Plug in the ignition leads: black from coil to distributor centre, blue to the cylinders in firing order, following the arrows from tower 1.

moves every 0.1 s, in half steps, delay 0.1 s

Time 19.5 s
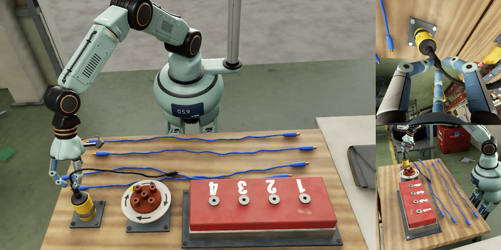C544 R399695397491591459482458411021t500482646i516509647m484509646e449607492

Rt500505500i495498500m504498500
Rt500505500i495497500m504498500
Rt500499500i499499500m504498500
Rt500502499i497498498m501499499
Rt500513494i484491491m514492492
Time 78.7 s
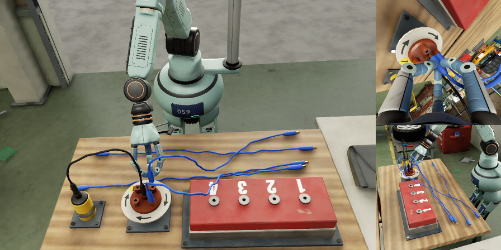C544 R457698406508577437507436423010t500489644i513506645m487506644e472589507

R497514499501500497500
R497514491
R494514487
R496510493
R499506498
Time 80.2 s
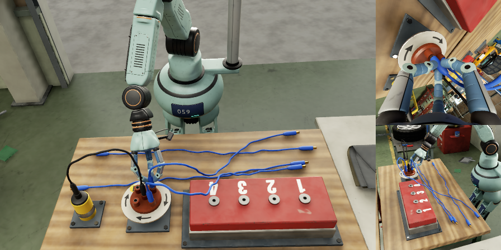C544 R456703405509578438506437422010t500490644i513506645m487507644e470592502

Ri499500500m501500500
Rt500498500i502501500m498501500
Rt500496500i502502500m498501500
hold
hold
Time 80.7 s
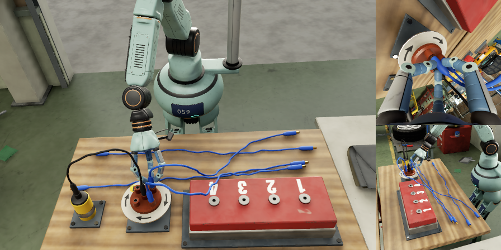C544 R456704405509578438506437422016t500487644i516508645m485508645e470592502

R502496499504500501500
R506490498513500502500m501499500
R507482496520498504500
R504478492523498505500
R499480492526500508500i499499499m502500499
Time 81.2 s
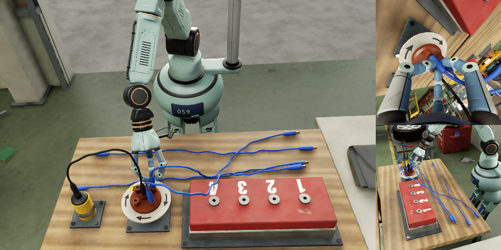C544 R458701404509584446508445417017t500486644i516509645m484508645e471592502

R496486495528502508500
R496492495525502506500t500497501i499500500m500501500
Rt500496501i501501501m498501501
R499500498505500503500t500495502i502502502m497502502
hold
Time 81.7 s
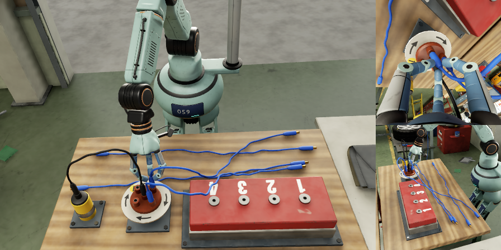C544 R457698403504592462510462408019t500483645i516508645m485509645e472594499

Rt500497501m498501501
hold
Rt500504500i496498500m503498500
Rt500504500
Rt500504500i496498500m504498500
Rt500504500i496498500m504498500
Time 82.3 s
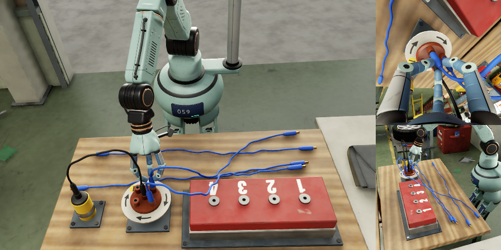C544 R457698403504593463510462408018t500483646i515508647m485508646e472594499

Ri499500500
Rt500504500m504498500
Rt500504500m504498500
Rt500501500i498498499m501499499
Rt500510495i484491492m514492492
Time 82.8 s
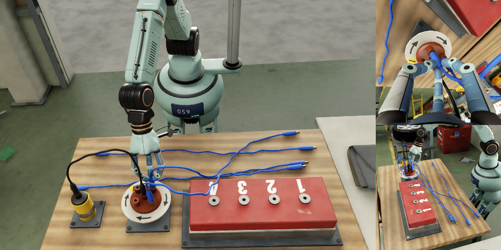C544 R457698403504593463510462408012t500488647i514508647m489507647e472594499

Rt500506497i489494495m508495495
Rt500506497i489494495m509495495
Rt500506497i489494494m510495495
Rt500507497i488493494m511494494
Rt500508496i487493493m512494493
Ri486492492m513493493
R498502501t500509495i485492491m514493492
R497502503t500510495i484491490m515492491
R497502503t500510494i483490489m516492490
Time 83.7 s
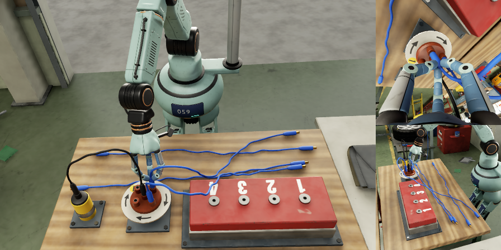C544 R457698403504593463510462408007t500490645i512506647m490505646e472594499

R497506503t500511494i482490489m517491489
R499512503t500511494i481490488m518491488
R498516501t500512494i480489488m519490488
R500522500i479488487m520489487
R500526500t500512493i478487486m521489486
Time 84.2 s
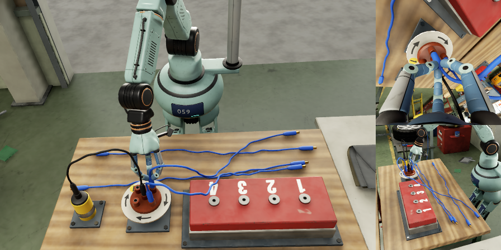C544 R457699404504592462510462408006t500492644i511507646m490505646e472594499

R499526498t500513493i477487485m522488485
R499522496t500513492i476486484m523488484
R499524496t500514492i476485483m523487483
Rt500515491i475485482m524486482
R501524497i474484481m525486482
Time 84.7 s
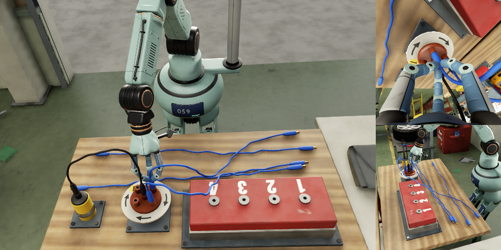C544 R457700404504592461510461408005t500493644i511507646m490505646e472595499

R502524499t500516490i473484480m526485481
R502518499i472483479m527485479
R501510497t500517489i471483478
R499502498i471482477m528484477
R499496498t500518488i470482476m529484477
R499496498t500519487i469482475m530484475
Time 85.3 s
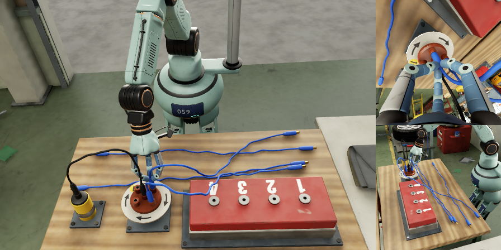C544 R457700404504592462510462408004t500493644i511507646m490505646e472594499

R499496498t500517489i471484478m528485478
Rt500513492i476487483m523489484
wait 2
Rt500511493i478489485m521491486
Rt500503498i488495493m511496494
Rt500494502i499501499m500503500
Rt500491502i503504500m495506501
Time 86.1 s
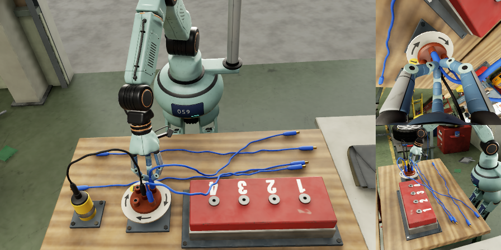C544 R457700404504593463510463408004t500493644i511505646m490503645e472594499

Rt500490502i503504500m495507501
Rt500494502i503504501m495506501
Rt500498501m498502501
Rt500501500i501500500
R501494504t500499500i502501500m499500500
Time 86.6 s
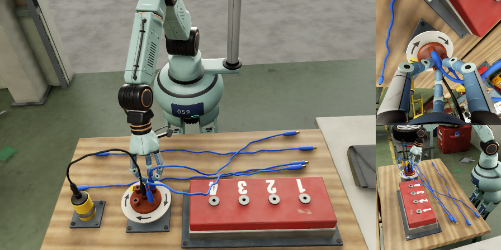C544 R457699404504593463510462408020t500482647i515509647m484510647e472594499

R501480508
R495466516i501501500
R489454529501498502500
R482460540501492508500
R470480548499482517500
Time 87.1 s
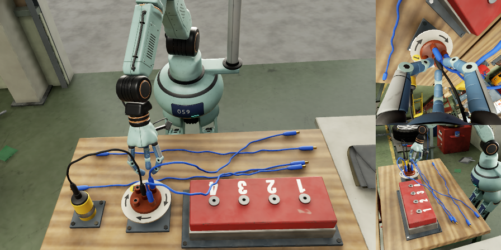C544 R455692407504593463511462408022t500481647i516510647m484510647e473591504

R461496547499476523500t500495500i505503500m495503500
R460504543501476527500
R460510537503476527500i504502500m496502500
R456512534504476526500t500498500
R453514530507476527500
